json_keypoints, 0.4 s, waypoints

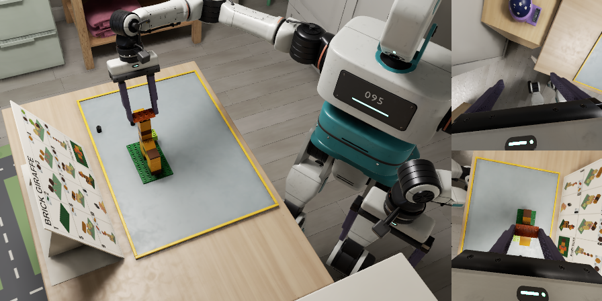R 421 -530 201, 16 27 -95, 88 -48 1, 63. L 473 182 285, 0 0 -100, 0 -100 0, 128. Base. Camera 1082 163 1193, -54 -33 -77, -58 81 6
{"right": {"points": [402.3, -562.9, 315.2, 385.1, -510.0, 201.1, 457.9, -550.0, 201.8]}, "left": {"points": [472.7, 182.2, 404.5, 473.1, 107.9, 284.7, 472.9, 255.9, 284.3]}, "base": [0.0, 0.0, 0.000]}

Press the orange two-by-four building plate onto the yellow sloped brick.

{"right": {"points": [403.9, -563.0, 293.4, 390.3, -513.1, 179.3, 452.9, -547.9, 179.2]}, "left": {"points": [474.7, 180.2, 404.5, 474.8, 106.1, 284.5, 474.6, 254.1, 284.4]}, "base": [0.1, 0.1, 0.001]}
